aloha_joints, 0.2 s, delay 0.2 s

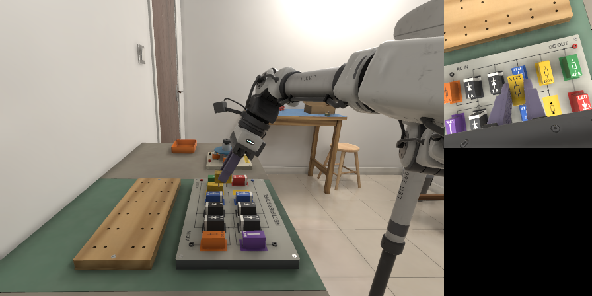R joints -59 109 77 134 95 80 -79, 666 -70 95, 47 0 -89, -1 -100 0, 19. Torso joints 521. Base. Camera 690 415 307, -4 -96 -29, -100 3 1
[-1.029, 1.894, 1.345, 2.334, 1.660, 1.398, -1.373, 0.17, 0.521, 0.000, 0.000, 0.000]

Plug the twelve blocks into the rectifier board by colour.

[-0.879, 1.866, 1.348, 2.451, 1.697, 1.491, -1.619, 0.00, 0.520, 0.000, 0.000, 0.000]
